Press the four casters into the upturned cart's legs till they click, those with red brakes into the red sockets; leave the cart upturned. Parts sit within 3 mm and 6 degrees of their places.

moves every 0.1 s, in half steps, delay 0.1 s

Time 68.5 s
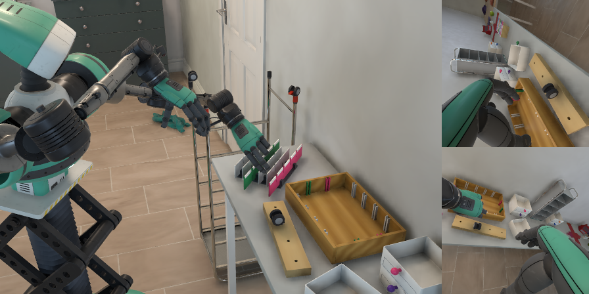C529 R474633517501600500596499474096t515488623i521606624m504606625r487607622l472604602e421598444 L528683542556582512478501597062t515492624i524414626m507415626r490460566l479461560e445661620

L534582431
L527576449
L519560474
L512546490
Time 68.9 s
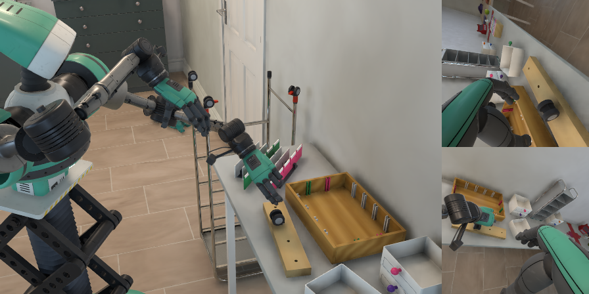C529 R474633517501600500596499474096t515488623i521606624m504606625r487607622l472604602e421598444 L535700528555582512478500598062t515492624i524414626m507415626r490460566l479461560e448667607

L506526498
L501510502500502500500
hold
hold
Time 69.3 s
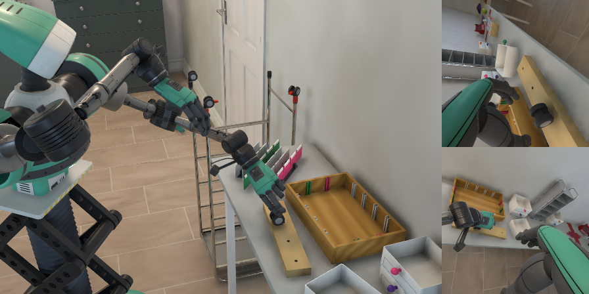C529 R474633517501600500596499474096t515488623i521606624m504606625r487607622l472604602e421598444 L536704528556582512479500598062t515492624i524414626m507415626r490460566l479461560e448667606

L503514501t500498500i500502500m500502500
L506530501t500495500i500505500m500505500
L508544502m500505500
L510550501t500496500i500505500m500505500
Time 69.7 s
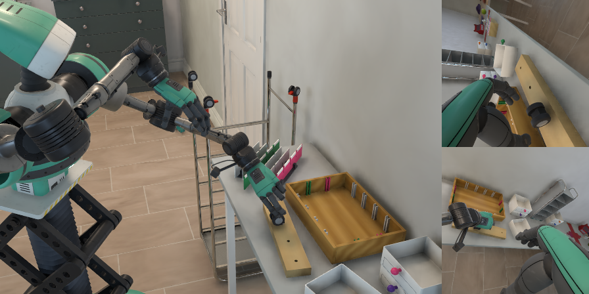C529 R474633517501600500596499474096t515488623i521606624m504606625r487607622l472604602e421598444 L537708528556582512479500598056t515489624i524418626m507418626r490460566l479461560e447669605

L507546500t500496500i500505500m500505500
L506534501t500496500i500505500m500505500
L503518501t500496500i500505500m500506500
Lt500496500i500505500m500506500
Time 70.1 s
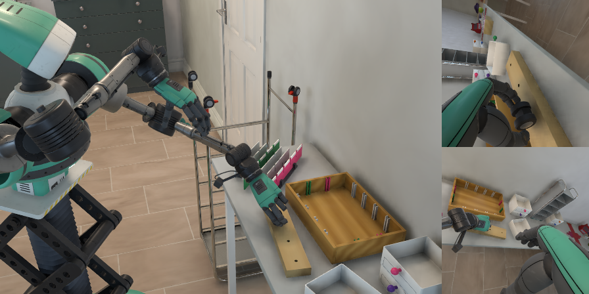C529 R474633517501600500596499474096t515488623i521606624m504606625r487607622l472604602e421598444 L539717529556582512479500598045t515484624i524424626m507425626r490460566l479461560e447671603

Lt500496500i500506500m500506500
Lt500496500i500506500m500506500
Lt500496500i500506500m500506500
Lt500500499i500506500m500501500
